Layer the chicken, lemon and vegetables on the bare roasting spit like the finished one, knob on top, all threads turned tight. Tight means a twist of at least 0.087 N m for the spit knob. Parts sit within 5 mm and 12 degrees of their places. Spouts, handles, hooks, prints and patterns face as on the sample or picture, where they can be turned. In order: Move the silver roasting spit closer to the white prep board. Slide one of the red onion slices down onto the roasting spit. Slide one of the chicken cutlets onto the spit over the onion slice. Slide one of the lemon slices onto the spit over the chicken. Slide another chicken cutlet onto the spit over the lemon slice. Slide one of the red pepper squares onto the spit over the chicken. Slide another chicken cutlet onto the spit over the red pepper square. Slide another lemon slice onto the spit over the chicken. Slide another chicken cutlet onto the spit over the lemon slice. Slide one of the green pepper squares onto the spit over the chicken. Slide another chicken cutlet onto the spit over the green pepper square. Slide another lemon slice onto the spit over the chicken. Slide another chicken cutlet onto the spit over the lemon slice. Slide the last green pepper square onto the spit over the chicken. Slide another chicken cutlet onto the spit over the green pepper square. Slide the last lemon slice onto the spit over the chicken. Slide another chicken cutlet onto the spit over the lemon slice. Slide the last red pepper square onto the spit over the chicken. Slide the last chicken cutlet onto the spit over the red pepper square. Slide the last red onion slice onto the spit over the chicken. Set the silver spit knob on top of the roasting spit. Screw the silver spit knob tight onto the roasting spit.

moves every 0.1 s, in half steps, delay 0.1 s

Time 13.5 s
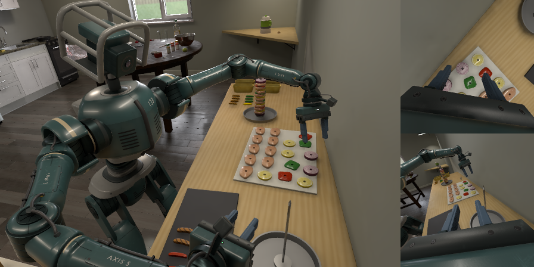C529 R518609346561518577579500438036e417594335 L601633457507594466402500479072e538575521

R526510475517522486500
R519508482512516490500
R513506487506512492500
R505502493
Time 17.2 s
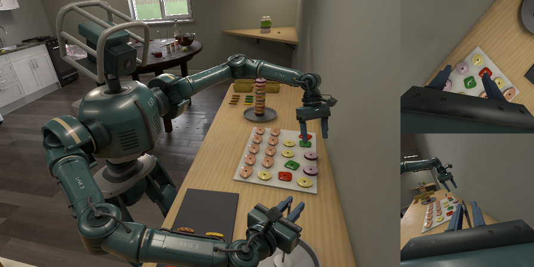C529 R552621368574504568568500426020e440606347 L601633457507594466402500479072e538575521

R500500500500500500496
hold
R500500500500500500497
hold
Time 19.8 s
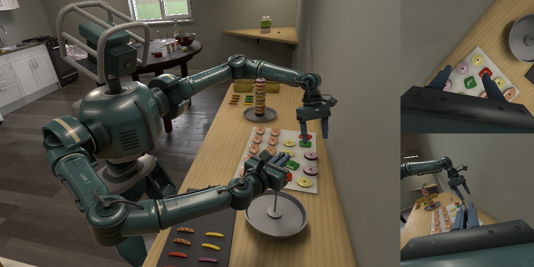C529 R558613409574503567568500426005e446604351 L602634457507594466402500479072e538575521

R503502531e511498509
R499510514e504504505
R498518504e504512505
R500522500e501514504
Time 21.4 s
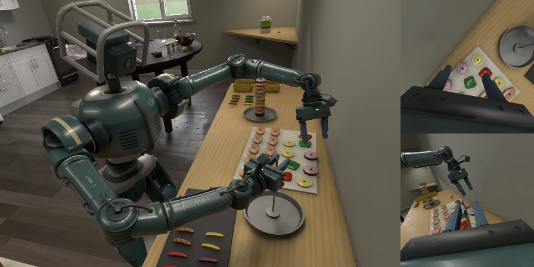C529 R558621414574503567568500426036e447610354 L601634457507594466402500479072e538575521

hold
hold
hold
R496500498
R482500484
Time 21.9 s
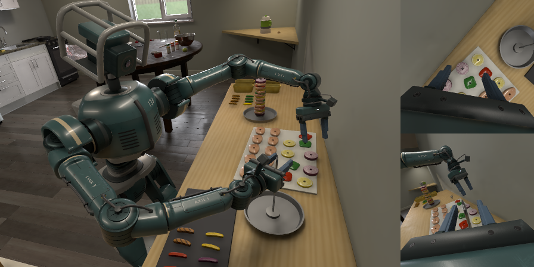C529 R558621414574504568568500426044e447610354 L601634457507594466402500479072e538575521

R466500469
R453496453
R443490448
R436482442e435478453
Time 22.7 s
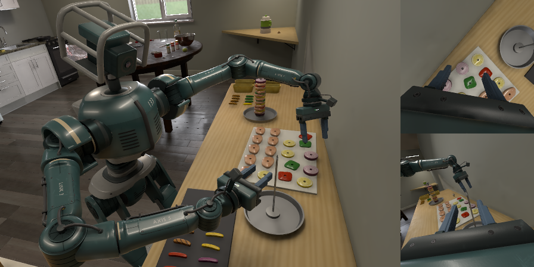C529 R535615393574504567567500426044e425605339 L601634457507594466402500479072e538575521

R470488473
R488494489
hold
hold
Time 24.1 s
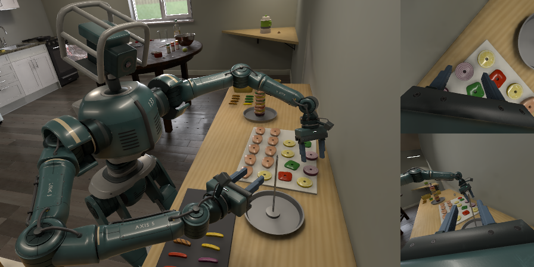C529 R530613388574504567568500426044e417603335 L603661458507594467402500479069e541587518

L500516500
L500504500
hold
L500500500
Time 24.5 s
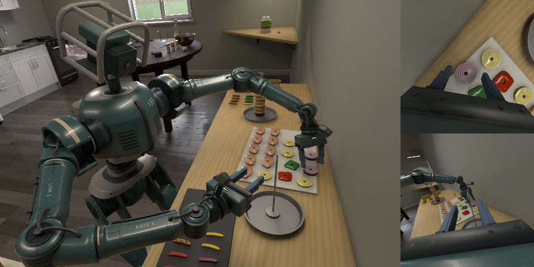C529 R530613388574504567568500426044e417603335 L603664458507594467402500479069e541588518

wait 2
L501520502500500500497
L500540503500500500496
L498542501
L500530500500500500497
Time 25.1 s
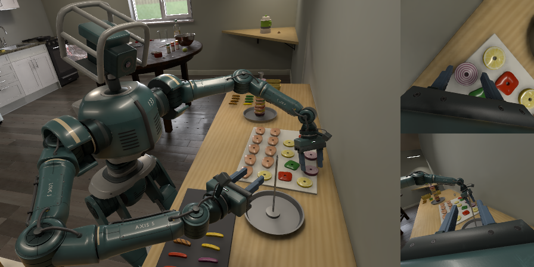C529 R530613388574504567568500426044e417603335 L603670459507594467402500479065e542590517

L503514500
L500504500500500500497
hold
L500500500500500500497
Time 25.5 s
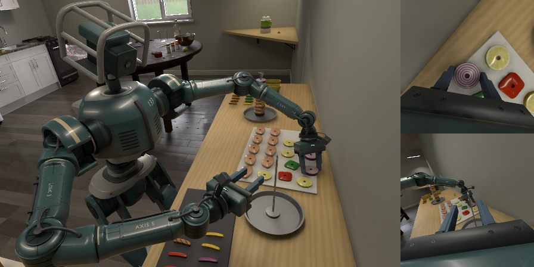C529 R530613388574504567568500426044e417603335 L603672459507594467402500479059e542592516

hold
R501498502500500500470 L500496500
R509480508 L497476500
R518462516 L492452496500498500497
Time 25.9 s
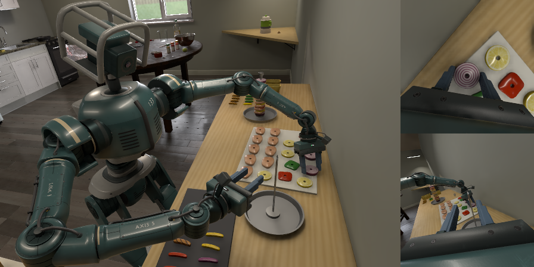C529 R531611389574503568568500426032e418602336 L603670458507594467402500479056e542591516

R520462517 L476436484500494500496
R516470513 L456428469500490500500
R508482506 L442422462500488500500
L437420459500488500500e488470529
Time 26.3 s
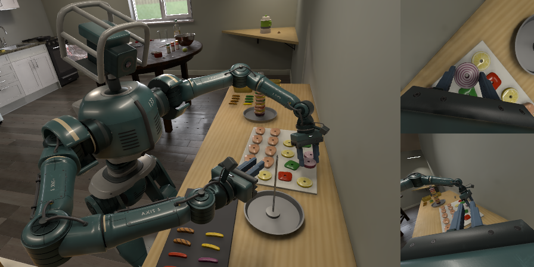C529 R534605392574504568568500426014e422598336 L595655453510594467404500472054e539582522

L436420457500488500496e490472519
L434422456500486500509
L433424457501486502500
L431424456501488502500
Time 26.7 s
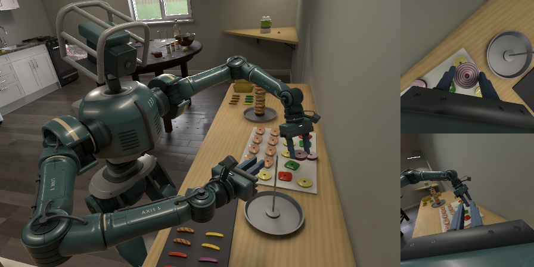C529 R534605392574503568568500426014e422598336 L582640444513594468407501464054e538577525

L433426454498488501500
L432426453498486501509
L430428454501486502500e492452472
L429430453501488502500e490448466
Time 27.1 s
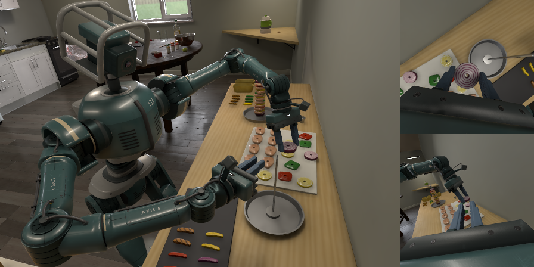C529 R534605392574503567568500426014e421598336 L566621433516594469411500454055e536566521

L433434454500488500500e489452465
L440442459500488500500e489458465
L454458470500492500500
L470472480500496500500
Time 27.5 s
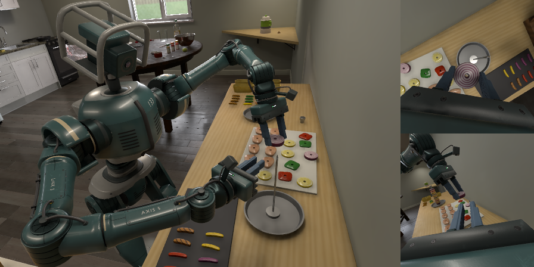C529 R534605392574503567568500426014e421598336 L553609424519594471415501447055e534557514

L487488490
hold
hold
hold
hold
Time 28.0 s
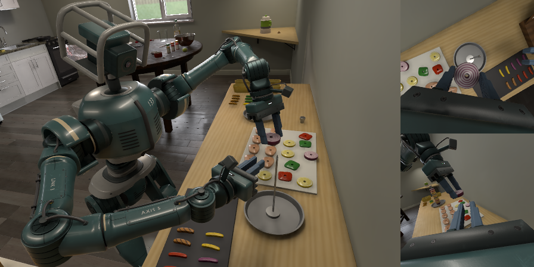C529 R534605392574503567568500426014e421598336 L551607423519594471415500447055e533556513

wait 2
L501502476
L503504451
L504506436
L505508438
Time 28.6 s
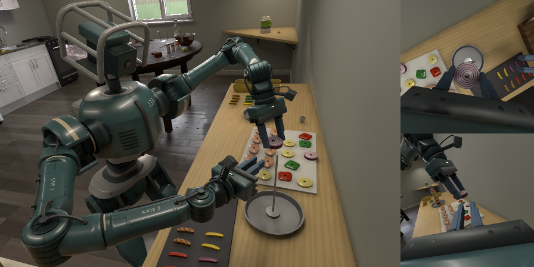C529 R534605392574503567567500426014e421598336 L552608414519594472415500447055e534555504

L502514456
L500520479
L502520493
L502514499
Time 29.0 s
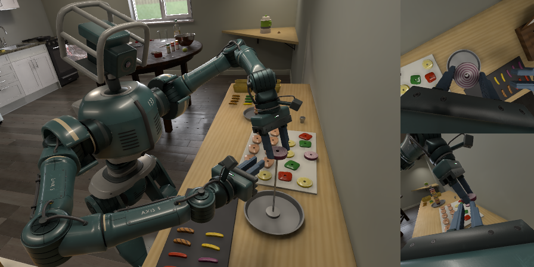C529 R534605392574503567567500426014e421598336 L552611408519594471415500447055e534556498

L500508500
hold
hold
L498504501500500500510
L498504501500500500509
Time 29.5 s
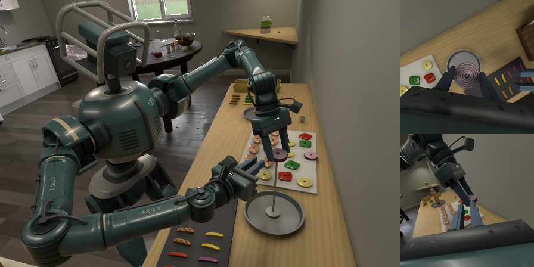C529 R534605392574503567568500426014e421598336 L553613408519594471415501447055e535556498

L500504500
L502498499
L501480502
L501464507
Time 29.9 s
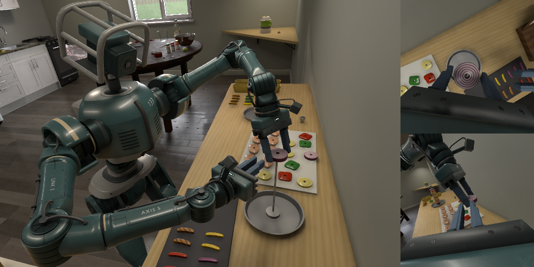C529 R534605392574503567568500426014e421598336 L553612408519594471415501447064e535556498

L504462523500506500500e495488525
R503500503 L509474545500512500500e497496547
R517498517 L512492571501520502500
R535498533 L516508588501526502500
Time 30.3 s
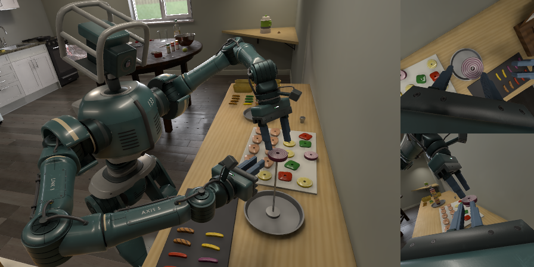C529 R534605392574503567567500426014e422598336 L554606415517594470412501452064e534555504

R555496550 L516530591498528501500
R566498560 L517548585500528500500
R564502558 L515566577500528500500
R554510549 L511574569501528502500
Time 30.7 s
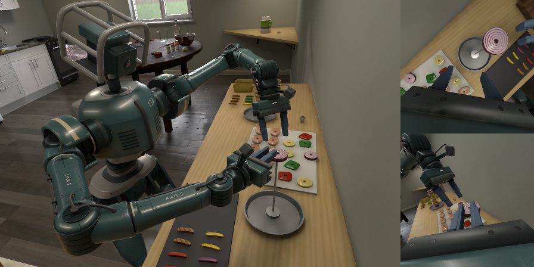C529 R547604403573503568568500427014e434598342 L557613434510594467404500471064e534564523

R535522533e539510528 L511578566501528502500e489548559
R520534517 L511576563500528500500e485544557
R508546506 L510576565500530500500e484544550
R503558500 L510576565500528500500
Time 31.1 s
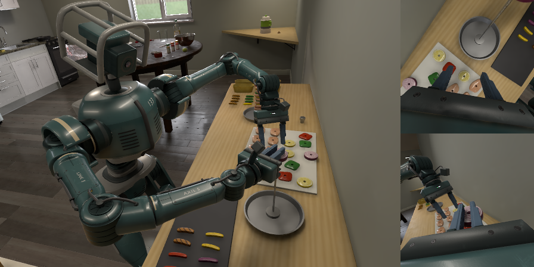C529 R553609410574503568568499426014e443600348 L559630448503594465400500493064e532575536

R502586499 L514578564500528500500
R502606499 L514580567500528500500
R502616499 L513576565500528500500
R502620499 L513576565500528500500
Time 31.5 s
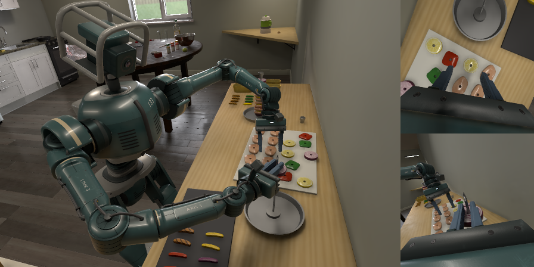C529 R553625410573502568568499427014e443612351 L561647463495594465401500514064e528584546

R502620499 L512572561502526499500
R502620499 L511564553502524499500
R502616499497502505500e504548536 L509546539500518500500
R503604500492502509500 L506528523501510502500
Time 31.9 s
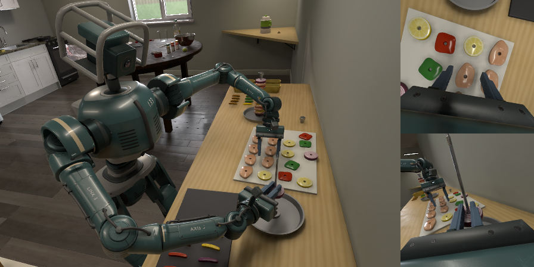C529 R553647410573503568568500427014e442627357 L563662476489594467405500532064e525590550

R503580500486500517500 L503514510
R504560502479500525500 L501506502500502500500
R504546502475500526500
R501542502478500524500
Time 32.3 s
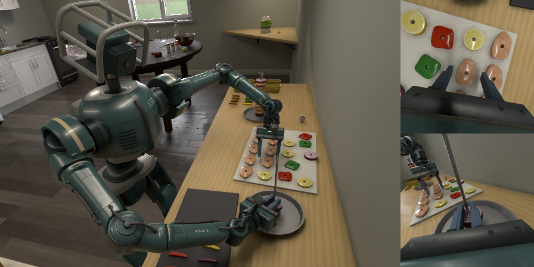C529 R554661410572521566568500427014e446624360 L563664478488594468406500535064e525590550

R500536500484500518500
R499528498487500513500
R499526498492502509500
hold
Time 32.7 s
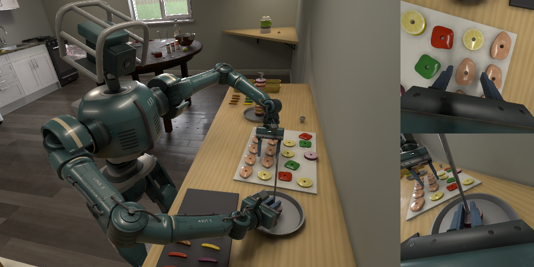C529 R554664410570532564568499426014e449618359 L563664478488594468406500535064e525590550

hold
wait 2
L504502499
hold
hold
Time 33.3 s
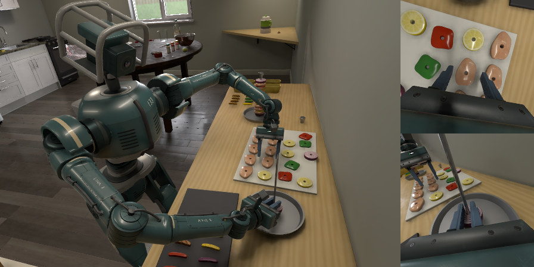C529 R554664410570532564567499426014e449618359 L563664478488594468406500535064e525590550

hold
R499532498 L503522500500502500497
R499538498 L503540500500504500500
R499542498 L504542499500504500496
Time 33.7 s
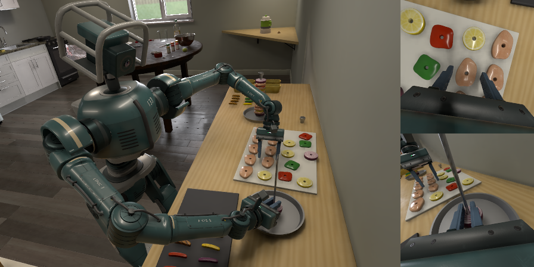C529 R554664410570531564567499426014e449619360 L563668478488594468407500537061e526590549

R499546498 L504532499
L503518497501500502497
R499542498 L503508497
L503502497500500500497
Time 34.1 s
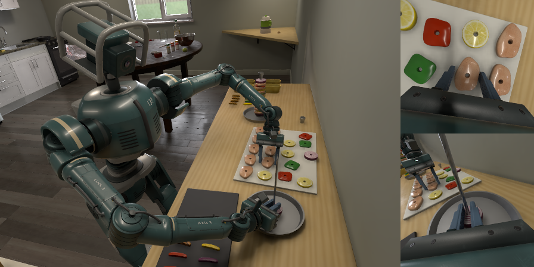C529 R554666410570531564567499426014e449620360 L564672478487594468407500538056e527591548

L503502500
L503502500500500500497
hold
L502502499
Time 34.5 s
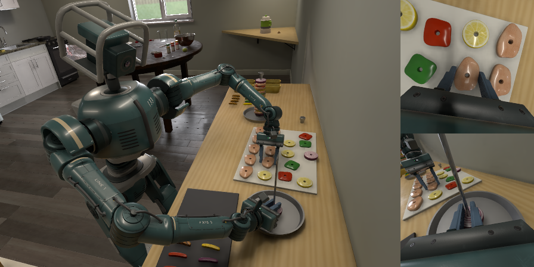C529 R555666411570531564568500426014e449621361 L564672478487594468407500538051e527591548

R494530492
R494532492
hold
R495534494
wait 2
R494536492
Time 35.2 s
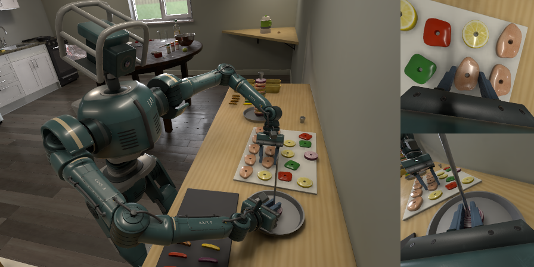C529 R555666411570530564568499426014e449621361 L564672478487594468407500538051e527591548

R494538492
hold
hold
R494540492
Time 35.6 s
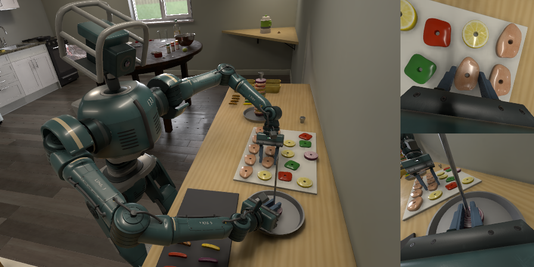C529 R555666411570530564568499426014e449622361 L564672478487594468407500538051e527591548

R494542492
hold
hold
R491520489 L503480497
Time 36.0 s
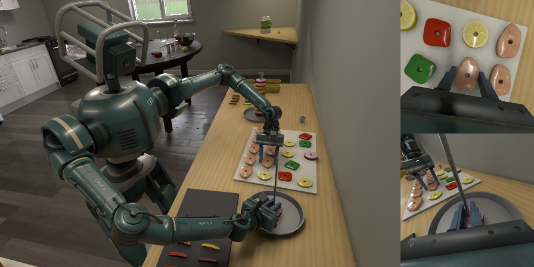C529 R555666411571530564568499426014e449622362 L564672478488594468407500538051e527591548

R490500488494500508500 L501454492500496500500
R490476488500500503500 L495438473500484500500
R489452491508500494500 L488434458500472500500
R488444489516500482500 L483434449500466500500
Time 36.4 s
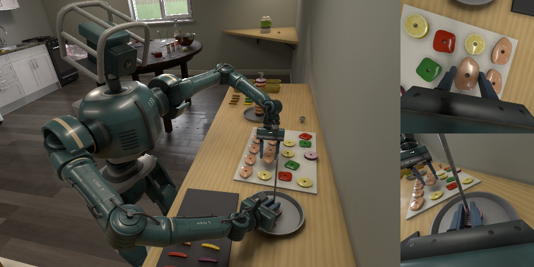C529 R553662409570530564567500426014e448619358 L563662474490594467405500530051e525590550

R484452487522500476500 L484434443500464500500
R483450483522500476500e464538491 L484434440501464502500
R480442480519500479500 L482434442498464501500
R475426477 L482436442498464501500
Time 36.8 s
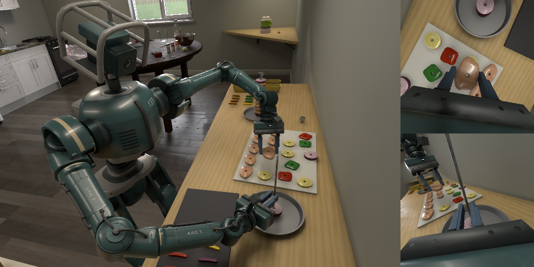C529 R550651406574508567567500426014e440625355 L560647461499594466400500503051e527587547

R468414472505500496500 L482438442500464500500
R467404470 L484436440500462500500
R467406470 L481436440500462500500
R468406472 L482440442500464500500
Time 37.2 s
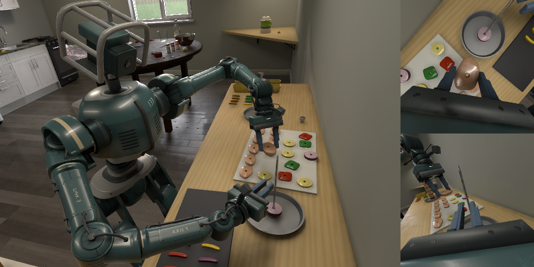C529 R543629400574503567567500426014e431616344 L556631447510594467404500472051e532579538

R468406472e466426463 L481438437500464500500
R470412473e470428470 L481440437500462500500e514446433
R472422476e472442479 L483442439498464501500e509446433
R480442483500498500500e481458487 L482444442498466501500
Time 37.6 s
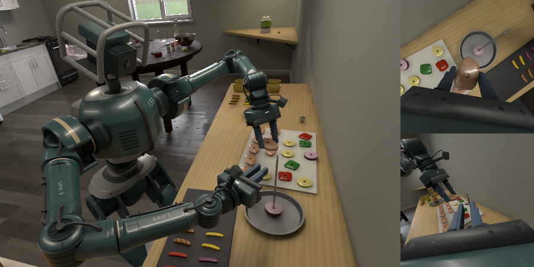C529 R536609394574503567567500426014e424601337 L552618433518594471415500447051e536568524

R488466489e489476493 L485450448500468500500
R495484494 L488464461500476500500
L491480476500486500500
L497492490
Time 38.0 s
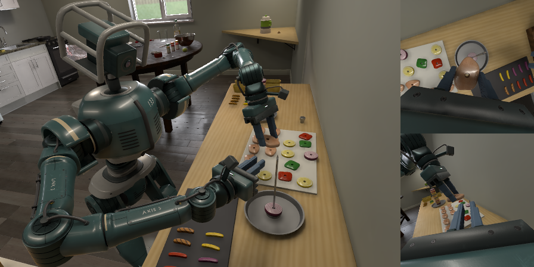C529 R534605392574503568568500426014e422598336 L549610424523594475426500433051e536561513

hold
hold
hold
L500500500
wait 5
L498498501
hold
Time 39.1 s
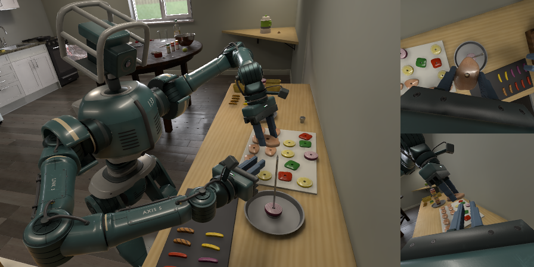C529 R534605392574503568568500426014e422598336 L549609424523594475426500433051e536561513

hold
hold
L505502481
L511502460
R500500500 L512502443
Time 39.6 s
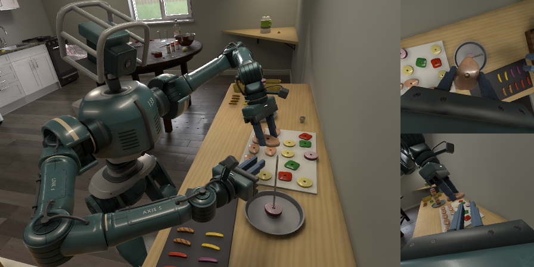C529 R534605392574503568568500426014e422598337 L549609421523594475426500433051e536560509

L514504439
L512506448
L509510464
L504514483
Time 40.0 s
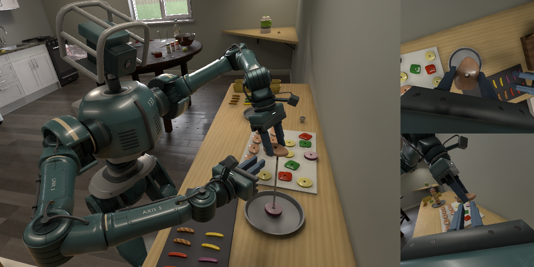C529 R534605392574503568568500426014e422598337 L552610411523594475426500433051e537560499

L502514496
L500508500
hold
hold
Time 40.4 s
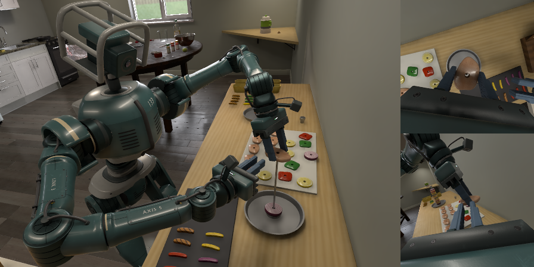C529 R534605392574503568568500426014e422598337 L553613409523594475426500433051e537561497

hold
L500502500500500500519
L500504500
hold
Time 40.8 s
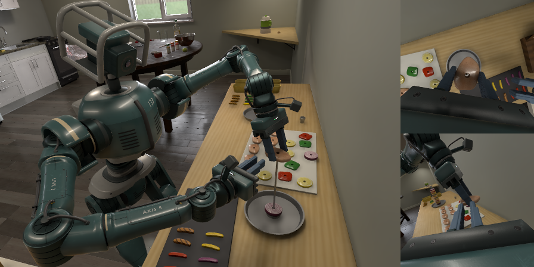C529 R534605392574503568568500426014e422598337 L553613408523594475426500433056e537561497

L500498500
L501478502
L504460507500498500500
L513462528499492498500
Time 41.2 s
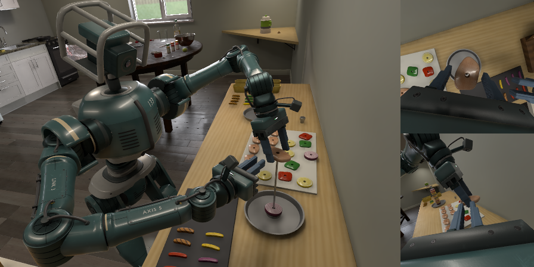C529 R534605392574503568568500426014e422598337 L553611409523594475426500433070e537561497

R503500503 L525474555499486498500e496490551
R518498516 L538486580499480498500e495498572
R535496533 L547496596497476497500e495512585
R554498549 L549510602497476497500e495524590
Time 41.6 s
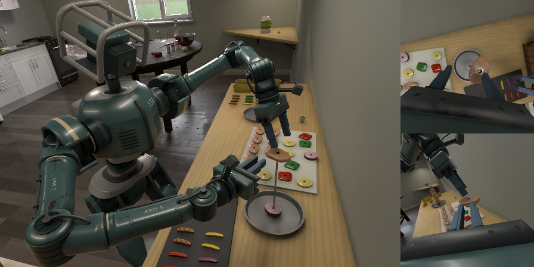C529 R537605395574503568568500426014e426598338 L559605422527593477435500424070e535560512

R566498560 L548522601497476497500e493530585
R564502558 L547534596497474497500e490534579
R555508550 L544544593497474497500
R537522532 L542554590499474496500
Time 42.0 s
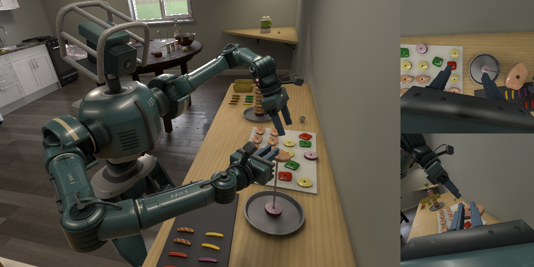C529 R549604405573503568568500427014e438598344 L568609441533592479448500415070e534565526

R518534516 L541562586499474496500
R505546503 L540566582499474496500
R501560502 L538568583499474496500
R503592500 L541570583500474497500
